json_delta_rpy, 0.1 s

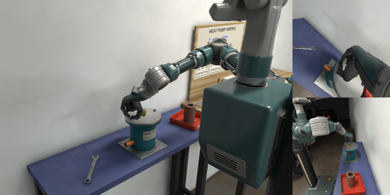R 511 -5 934, 3 1 -100, 99 14 4, 2, tips 18 35 106, 18 59 108, 7 45 63, -10 43 56, -22 42 51. Camera -199 606 1407, 66 -65 -38, -69 -72 2

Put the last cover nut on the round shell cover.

{"arm": {"position": {"x": -0.4, "y": 0.1, "z": 0.0}, "rotation": {"roll": 0.3, "pitch": 0.1, "yaw": -12.1}, "grip": 0.00}}
